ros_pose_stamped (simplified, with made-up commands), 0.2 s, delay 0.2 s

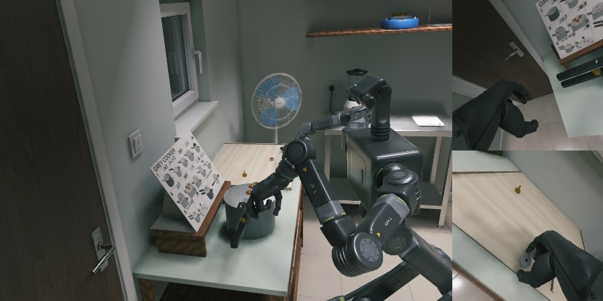R 220 -700 26, 0 0 -100, 99 -13 0, 26, tips 15 18 124, 15 75 126, 6 43 74, -10 40 66, -21 39 60. L 458 259 305, 0 1 -100, -100 -2 0, 44, tips 15 -17 124, 24 -76 125, 6 -77 126, -10 -41 66, -21 -39 60. Base. Camera 545 1216 911, 2 -93 -38, -100 1 -7
right_pose: {position: {x: 0.2202, y: -0.7002, z: 0.0255}, orientation: {x: -0.751, y: -0.660, z: -0.001, w: 0.001}}
right_gripper: {position: 0.0259}
right_thumb: {thumb_x: 0.0153, thumb_y: 0.0183, thumb_z: 0.1244}
right_index: {index_x: 0.0153, index_y: 0.0749, index_z: 0.1255}
right_middle: {middle_x: 0.0064, middle_y: 0.0433, middle_z: 0.0738}
right_ring: {ring_x: -0.0101, ring_y: 0.0400, ring_z: 0.0660}
right_little: {little_x: -0.0212, little_y: 0.0390, little_z: 0.0596}
left_pose: {position: {x: 0.4579, y: 0.2589, z: 0.3049}, orientation: {x: -0.716, y: 0.698, z: 0.003, w: 0.001}}
left_gripper: {position: 0.0442}
left_thumb: {thumb_x: 0.0148, thumb_y: -0.0172, thumb_z: 0.1243}
left_index: {index_x: 0.0238, index_y: -0.0763, index_z: 0.1252}
left_middle: {middle_x: 0.0061, middle_y: -0.0766, middle_z: 0.1256}
left_ring: {ring_x: -0.0099, ring_y: -0.0405, ring_z: 0.0661}
left_little: {little_x: -0.0214, little_y: -0.0391, little_z: 0.0595}
base: {forward: 0.0000, left: 0.0000, turn_left: 0.000}

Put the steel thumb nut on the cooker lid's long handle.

right_pose: {position: {x: 0.2205, y: -0.7000, z: 0.0253}, orientation: {x: -0.751, y: -0.661, z: 0.000, w: 0.001}}
right_gripper: {position: 0.0106}
right_thumb: {thumb_x: 0.0153, thumb_y: 0.0267, thumb_z: 0.1244}
right_index: {index_x: 0.0153, index_y: 0.0654, index_z: 0.1255}
right_middle: {middle_x: 0.0063, middle_y: 0.0433, middle_z: 0.0739}
right_ring: {ring_x: -0.0101, ring_y: 0.0400, ring_z: 0.0659}
right_little: {little_x: -0.0209, little_y: 0.0390, little_z: 0.0597}
left_pose: {position: {x: 0.4578, y: 0.2591, z: 0.3049}, orientation: {x: -0.716, y: 0.698, z: 0.003, w: 0.001}}
left_gripper: {position: 0.0439}
left_thumb: {thumb_x: 0.0149, thumb_y: -0.0176, thumb_z: 0.1243}
left_index: {index_x: 0.0238, index_y: -0.0759, index_z: 0.1251}
left_middle: {middle_x: 0.0061, middle_y: -0.0760, middle_z: 0.1256}
left_ring: {ring_x: -0.0099, ring_y: -0.0405, ring_z: 0.0664}
left_little: {little_x: -0.0215, little_y: -0.0391, little_z: 0.0599}
base: {forward: 0.0000, left: 0.0001, turn_left: 0.000}
